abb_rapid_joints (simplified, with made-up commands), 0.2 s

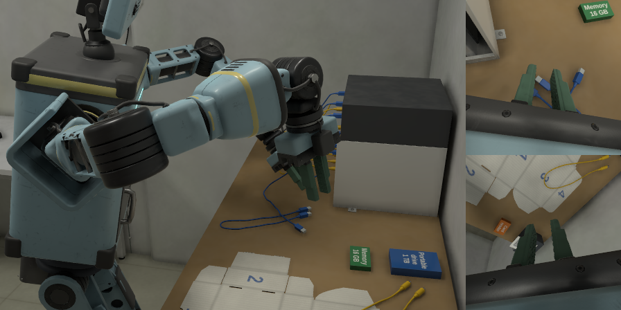R joints 143 62 -116 102 100 -89 -91, 471 -384 1199, 22 -5 -97, 78 61 15, 22. L joints 109 43 -126 103 47 -20 53, 552 152 949, 54 -46 -71, -65 -76 0, 22. Torso joints 500. Base. Camera 279 -1239 1632, 4 92 -39, 100 -5 -2
T_ROB_R: MoveAbsJ [142.8,61.8,-115.7,101.6,100.1,-88.8,-91.1], v10, fine, tool0;
T_ROB_R: g_MoveTo 21.9;
T_ROB_L: MoveAbsJ [108.7,42.5,-125.7,103.0,46.5,-19.9,53.0], v10, fine, tool0;
T_ROB_L: g_MoveTo 21.9;
Set_torso [500.3];
Set_base [0.0,0.0,0.0];

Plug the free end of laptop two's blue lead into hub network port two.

T_ROB_R: MoveAbsJ [144.4,61.3,-117.1,98.7,100.6,-88.7,-95.3], v100, fine, tool0;
T_ROB_L: MoveAbsJ [106.2,38.4,-127.0,101.9,45.4,-15.0,49.4], v300, fine, tool0;
Set_base [0.1,0.0,0.0];
